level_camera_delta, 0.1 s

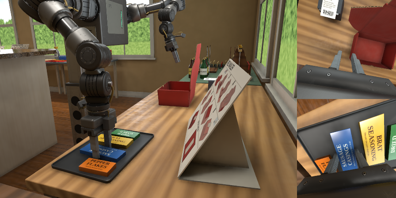R -153 328 617, 0 100 0, 44 0 90, 49. L 179 137 1406, 32 94 -11, -32 0 -95, 30. Base. Camera 1146, -1 26 96, 100 3 0

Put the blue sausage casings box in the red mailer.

R502492503500500500490 L500500500 B500500500
